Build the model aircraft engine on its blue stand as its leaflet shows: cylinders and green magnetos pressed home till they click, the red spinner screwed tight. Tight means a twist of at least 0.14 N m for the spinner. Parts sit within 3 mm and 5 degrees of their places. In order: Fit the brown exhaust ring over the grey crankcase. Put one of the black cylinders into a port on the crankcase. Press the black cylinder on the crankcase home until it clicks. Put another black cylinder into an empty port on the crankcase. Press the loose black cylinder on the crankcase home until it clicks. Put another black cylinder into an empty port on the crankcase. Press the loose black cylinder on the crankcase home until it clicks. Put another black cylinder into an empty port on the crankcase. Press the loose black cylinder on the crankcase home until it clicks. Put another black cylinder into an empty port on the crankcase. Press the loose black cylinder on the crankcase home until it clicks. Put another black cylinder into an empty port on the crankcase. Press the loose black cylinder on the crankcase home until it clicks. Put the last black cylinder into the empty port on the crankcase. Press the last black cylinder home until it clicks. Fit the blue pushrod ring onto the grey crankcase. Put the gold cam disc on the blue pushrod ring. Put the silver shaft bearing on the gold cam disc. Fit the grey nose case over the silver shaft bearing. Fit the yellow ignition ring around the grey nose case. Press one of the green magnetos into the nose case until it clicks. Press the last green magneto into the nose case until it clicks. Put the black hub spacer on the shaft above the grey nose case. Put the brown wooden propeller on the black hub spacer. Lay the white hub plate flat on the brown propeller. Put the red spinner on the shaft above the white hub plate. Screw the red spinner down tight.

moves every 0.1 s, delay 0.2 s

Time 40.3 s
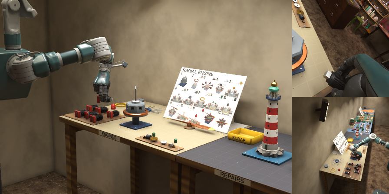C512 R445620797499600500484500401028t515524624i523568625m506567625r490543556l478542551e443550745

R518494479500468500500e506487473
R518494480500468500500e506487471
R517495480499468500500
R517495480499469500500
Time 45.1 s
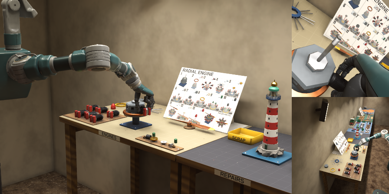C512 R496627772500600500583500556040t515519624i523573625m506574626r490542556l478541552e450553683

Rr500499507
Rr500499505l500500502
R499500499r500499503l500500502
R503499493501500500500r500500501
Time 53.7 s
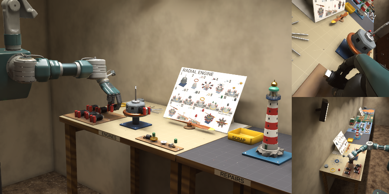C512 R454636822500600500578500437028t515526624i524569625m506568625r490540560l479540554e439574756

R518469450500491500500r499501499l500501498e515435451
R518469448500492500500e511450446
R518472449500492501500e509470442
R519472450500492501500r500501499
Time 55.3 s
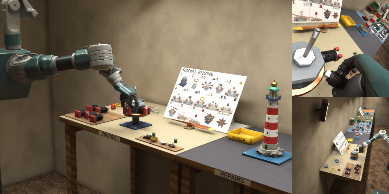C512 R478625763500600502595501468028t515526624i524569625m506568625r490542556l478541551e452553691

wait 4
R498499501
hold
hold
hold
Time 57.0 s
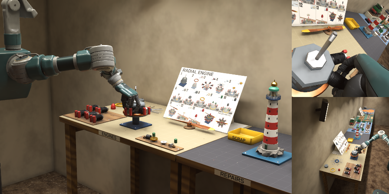C512 R479628769501600504596500471028t514526624i524569625m506569625r490542556l478541551e453554695

hold
Rt501510498i500495499m500495499
Rt499500500i500499500m500499500
Rt500499500i500501500m500501500
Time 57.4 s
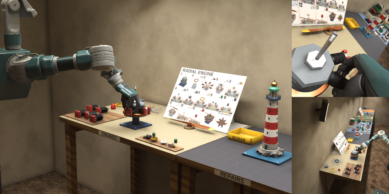C512 R479628769501600504596500470028t515526624i524569625m506569625r490543556l478541551e453554695

Rt500499500i500502500m500502500
Rt501499500i500503500m500502500
Rt501498500i500503500m500503500
Rt501493500i500506500m500506500r500500503l501498502
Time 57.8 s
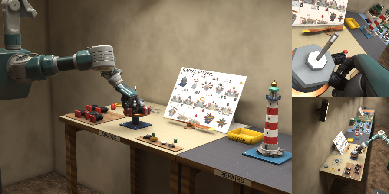C512 R479628770501600504596500471032t514523625i524571625m506571626r490543556l478541551e453554696

Rr500499504l500498505
Rr500498507l500499504
Rr500499504l500499503
Rr500501503l500500502
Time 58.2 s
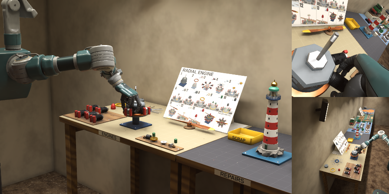C512 R479628770501600504596500471044t515517625i524577625m506576626r490542559l478539554e453554696

Rr500500502
R497499496l501500502
R495499489501500500500r500500502
R492498479502501499500r500500502l500500502
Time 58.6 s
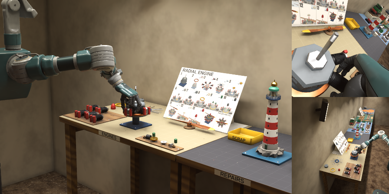C512 R479628769501600504596500471046t515517625i524577625m506577626r490541564l478539557e453554695

R489498470503502499500r500499501l500500502
R485498472503502499500r500499501
R481498481504501498500
R482499495504501498500
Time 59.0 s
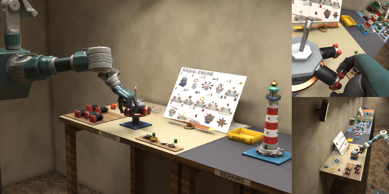C512 R476627759502600507595500469046t515516625i524577625m506577626r490541566l479539559e451555686

R487500507503500499500
R494501515502500500500
R501500518
R504499519
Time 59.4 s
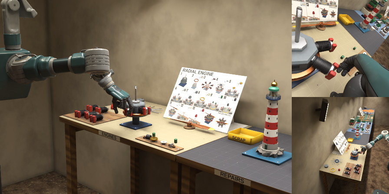C512 R471627757504599512595500468046t515516625i524577625m506577626r490541566l479539560e450556680

R505500522i502499500
R505500521i505498501
Ri507497501
R504501516i509498501
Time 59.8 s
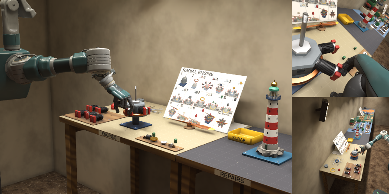C512 R471627761505599512593500464047t515516625i517579625m506577626r490541566l479539560e451556686

Ri510498500
Ri511497500
hold
Ri512497501
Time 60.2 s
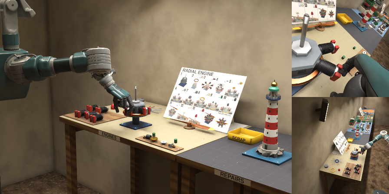C512 R471627761505599512593500463046t515516625i517578625m505577626r490541566l479539560e451556688

R503501512t500501500i508497501m501499500
R500501505t500506499i507500500m501497499
R497498495t501513498i506497500m501494498r500500497l500500498
R493493485t501519496i505492499m500490497l501500497
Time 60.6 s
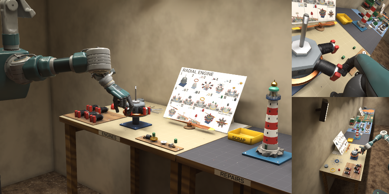C512 R471627761505599512593499463045t515517624i517578625m506577626r490541566l479539560e451556688

R488482488500497500500t500495501i504498501m500501501r500500501l500500501
R482471502499502500500i502500501l500500502
R475475520498507501500
R470493537496510502500e511489558
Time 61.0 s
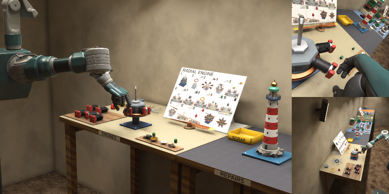C512 R468622758505599513594500466033t515526623i523574625m506572625r490540565l479539559e450555681

R467508546496512502500e509493574
R466513549496512502500e501489579
R466513547496512502500e492485578
R466512546497513502500e485488575
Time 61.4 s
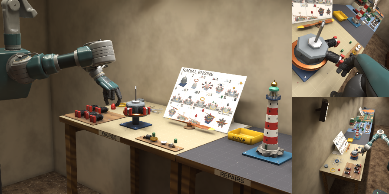C512 R457619771504600508589500454043t515518625i524576626m506575626r490541566l479539560e452550702

R467512544497513502500e481494567
R470511540498511502500
R476509533498509501500
R483507523499506501500
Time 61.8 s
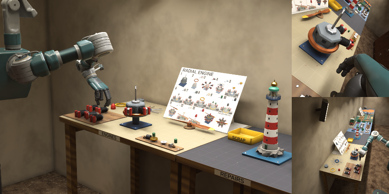C512 R441626792502600502577500436043t515518625i524576626m506575626r490541566l479539560e446545734

R489504514500503501500
hold
hold
R499500499500500500500
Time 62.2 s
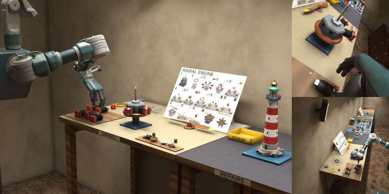C512 R434628801500600500571500430043t515518625i524576626m506575626r490541566l479539560e441549748

R499500500
R499503500
R498509500
R498517500
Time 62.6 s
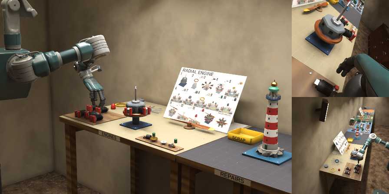C512 R434629801500600500571500430043t515518625i524576626m506575626r490541566l479539560e441549748

R498524500
R498527500
R498526500
R499522500
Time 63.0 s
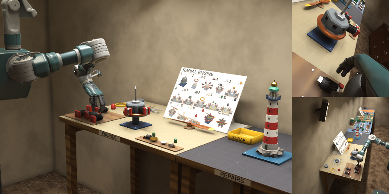C512 R434637801500600500571500430043t515518625i524576626m506575626r490541566l479539560e441553749

R499518500
R499512500
R499505501
hold
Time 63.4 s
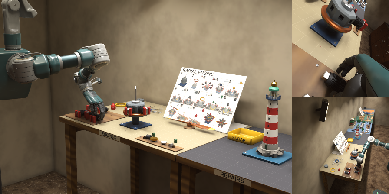C512 R434646801500600500571500430043t515518625i524576626m506575626r490541566l479539560e441560751

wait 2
Rt500507500i500493500m500494500
hold
Rt500506500i500493500m500494500
Rt500505500i500493500m500494500
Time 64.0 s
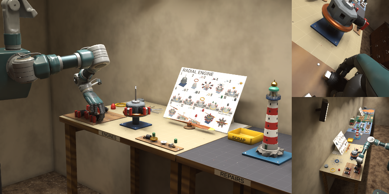C512 R434647801500600500571500430036t515521625i524572626m506572626r490541566l479539560e441560752

Rt500501499i500497499m500499499
Rt501509498i499495498m500497498r500500499l500500499
Rt502518495i499493497m500494497r500500497l501500497
Rt502523494i499490497m500491497
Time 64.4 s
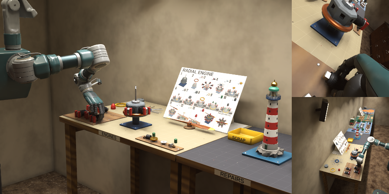C512 R434647801500600500571500430030t515522625i524567626m506568626r490541566l479539560e441560752

R498495500t502521494r500500497l501501497
R498487499r500500497
R501475498500501500500l500500498
R505462496500502500500r500500497l500500498
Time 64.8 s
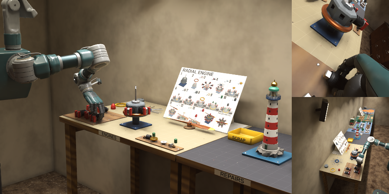C512 R434645801500600500571500430028t515525624i524568625m507568625r490541562l479540556e441560752

R515458488500507500500
R529462476500514500500r500501497l500501498
R540468467499518500500e512482464
R544472464499520500500e507476466
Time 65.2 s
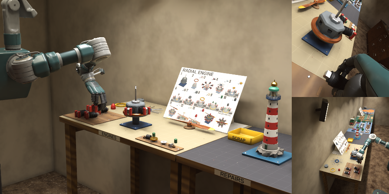C512 R439630797500600500566500425028t515525624i524568625m507568625r490540559l479540554e443552746

R542481466500520500500r499501498l500501498e504480471
R536496471500518500500
R526510479500512500500
R513518490499506500500
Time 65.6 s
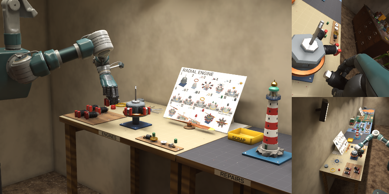C512 R455621784499600500545500410028t515525624i524568625m507568625r490542557l479541552e447543731

R502516498
R498508501
R498501500
hold
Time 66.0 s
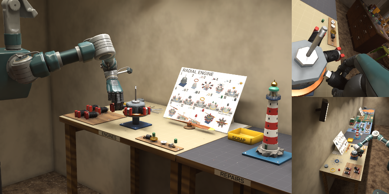C512 R463627779499600500534500406028t515525624i524568625m507568625r490542556l478542551e449547728

hold
R503501503
R508502505500501501500
R511502505
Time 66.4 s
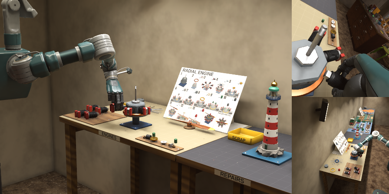C512 R463627778499600500534500406028t515525624i524568625m507568625r490542556l478542551e449547728

R510500504
R505499502
R501499501
hold
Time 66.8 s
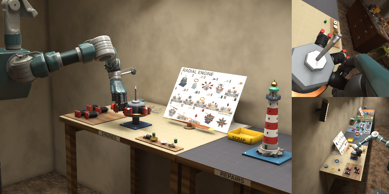C512 R468628781498600500533500406028t515525624i524568625m507568625r490542556l478542551e449549730

Rt504520495r500501500
Rt503515496i499492498m499493498
Rt501505499i500497499m500498499
Rt500499500i500501500m500501500r500499500
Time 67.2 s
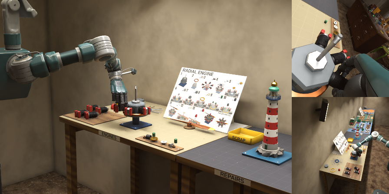C512 R468628781498600500533500406028t515525624i524568625m506568625r490542556l478542551e449549730

Rt500499500i500501500
Rt500499500i500502500m500502500
Rt500499500i500503500m500503500
Rt500495500i500506500m500506500r500500501l500499501
Rt501493500i500507500m500506500r500498503l501497503
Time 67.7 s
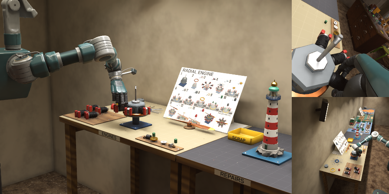C512 R468628781498600500533500406032t514523624i524569625m506570625r490542556l478542551e449549730

Rt501495500r500499506l500498505
hold
R497500499i499501500r500500503l500500502
R491499497501500499500r500500502l501500502
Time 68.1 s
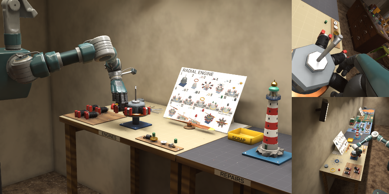C512 R468628781498600500533500406045t515517624i524577625m506577625r490540560l478539554e449549730

R483499494501499497500r500500502
R473498491502499494500r500500502l501500502
R467498490502500493500r500500502l500500502
R469498497502500493500r500500502
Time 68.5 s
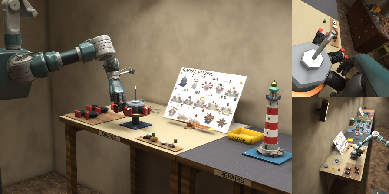C512 R465628779500600501534501406046t515516624i523577625m506577625r490540563l479539557e449548728

R477500506502500494500l500500501
R490500512501500495500e495497515
R501500514501500497500
R510499511
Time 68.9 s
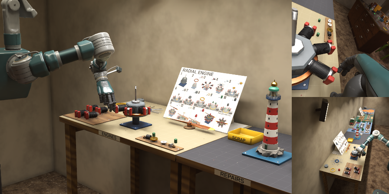C512 R453627778510599504534501406046t515516624i523577625m506577625r490540566l478539559e448545728

R515500508
R519500507i502498500
R520501508i505497500
R519502507i507497501
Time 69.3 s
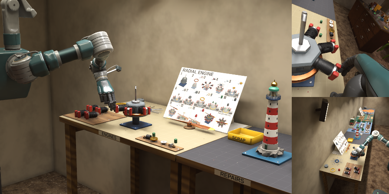C512 R455627782512599505533500406047t515516624i519579625m506577625r490540566l478539559e447545732

Ri509497501
R517502506i510496501
Ri511495500
Ri512494500
